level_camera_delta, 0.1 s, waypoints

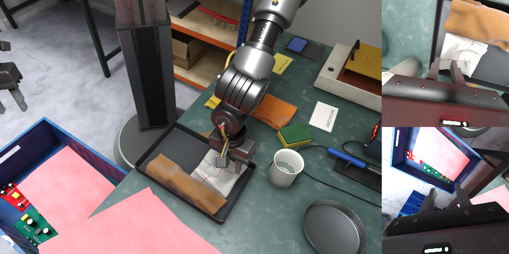R -474 531 477, 2 99 -10, 99 0 16, 45. L 115 655 369, 12 99 -8, -81 14 56, 26. Base. Camera 741, 0 79 61, 100 0 0

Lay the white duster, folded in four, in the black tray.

R499500500501500501500 L498496501500500500500 B500500500
